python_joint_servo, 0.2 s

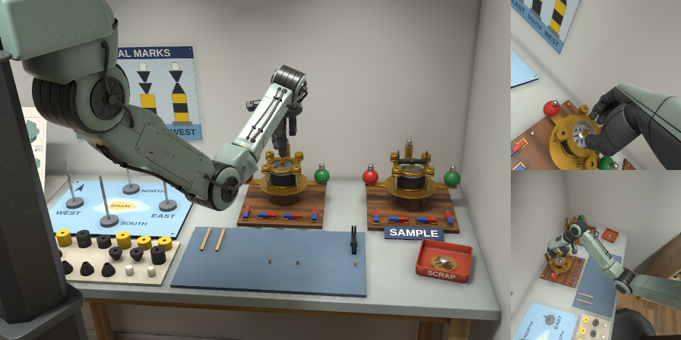R joints -5 38 81 21 -88 -33, 753 148 182, 1 -1 -100, 73 68 0, 30, tips 19 31 148, 31 80 149, 8 81 149, -13 49 79. Torso joints 666. Base. Camera -397 -781 878, 66 59 -46, 64 -76 -6
arm.servo_j([-0.088, 0.657, 1.411, 0.372, -1.528, -0.581])
arm.gripper.move(0.030)
arm.move_thumb(0.019, 0.031, 0.148)
arm.move_index(0.031, 0.080, 0.149)
arm.move_middle(0.008, 0.081, 0.149)
arm.move_ring(-0.013, 0.049, 0.079)
torso.move(0.666)
base.move(0.000, 0.000, 0.000)

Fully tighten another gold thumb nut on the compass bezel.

arm.servo_j([-0.053, 0.723, 1.284, 0.551, -1.640, -0.904])
arm.gripper.move(0.031)
arm.move_ring(-0.013, 0.049, 0.078)
